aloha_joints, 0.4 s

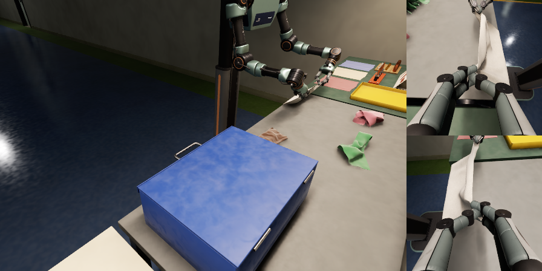R joints 9 -1 82 48 -91 1, 465 -53 908, 0 76 -65, 100 0 0, 0, tips 0 4 141, 12 1 146, -12 5 148. L joints 12 18 75 66 -93 -4, 479 191 916, -1 -76 -65, -100 1 0, 0, tips 0 -2 142, 12 -3 147, -12 0 147. Torso joints 849. Base. Camera 896 -1427 1458, -56 63 -54, 75 66 0
[0.217, 0.308, 1.316, 1.160, -1.617, -0.076, 0.00, 0.000, -0.002, 0.142, 0.012, -0.003, 0.147, -0.012, 0.000, 0.147, 0.150, -0.017, 1.440, 0.845, -1.583, 0.014, 0.00, 0.000, 0.004, 0.141, 0.012, 0.001, 0.146, -0.012, 0.005, 0.148, 0.849, 0.000, 0.000, 0.000]

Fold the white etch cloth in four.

[0.386, 0.252, 1.062, 1.054, -1.565, -0.191, 0.00, 0.000, -0.025, 0.126, 0.012, 0.023, 0.131, -0.012, 0.024, 0.132, 0.293, -0.030, 1.230, 0.790, -1.506, -0.052, 0.00, 0.000, 0.024, 0.127, 0.012, -0.021, 0.132, -0.012, -0.023, 0.131, 0.849, 0.000, 0.000, 0.000]
